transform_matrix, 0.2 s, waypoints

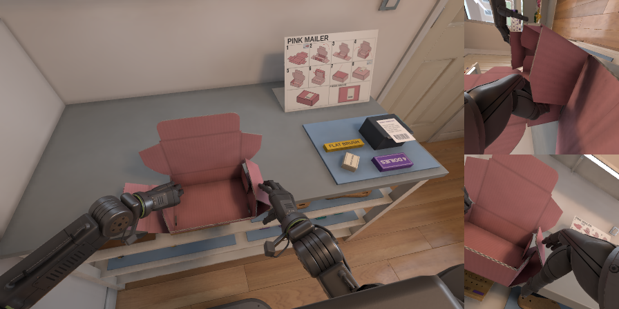R 374 -155 83, 46 23 -86, 89 -12 44, 81, tips 13 -10 103, 18 89 104, 3 89 105, -10 90 102, -23 85 87. L 473 96 45, 66 -8 -75, 3 100 -8, 0, tips 13 -34 104, 18 -44 106, 4 -44 105, -11 -44 102, -24 -40 92. Base. Head -11 50. Camera 126 -15 622, 62 -13 -77, -20 -98 0
right matrix: -0.004 0.888 0.460 0.374 0.966 -0.116 0.233 -0.155 0.260 0.445 -0.857 0.083; gripper: 0.081; thumb: 0.013 -0.010 0.103; index: 0.018 0.089 0.104; middle: 0.003 0.089 0.105; ring: -0.010 0.090 0.102; little: -0.023 0.085 0.087
left matrix: -0.749 0.031 0.662 0.473 -0.029 0.996 -0.079 0.096 -0.662 -0.079 -0.746 0.045; gripper: 0.000; thumb: 0.013 -0.034 0.104; index: 0.018 -0.044 0.106; middle: 0.004 -0.044 0.105; ring: -0.011 -0.044 0.102; little: -0.024 -0.040 0.092
base: 0.000 0.000 0.000
head: -0.200 0.880

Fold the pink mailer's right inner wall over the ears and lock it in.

right matrix: 0.110 0.793 0.600 0.370 0.947 -0.266 0.178 -0.138 0.301 0.548 -0.780 0.079; index: 0.018 0.090 0.104; little: -0.024 0.088 0.085
left matrix: -0.750 0.029 0.661 0.473 -0.031 0.996 -0.079 0.096 -0.661 -0.080 -0.746 0.044; thumb: 0.019 -0.063 0.088; index: 0.015 -0.022 0.094; middle: 0.004 -0.036 0.101; ring: -0.010 -0.040 0.100
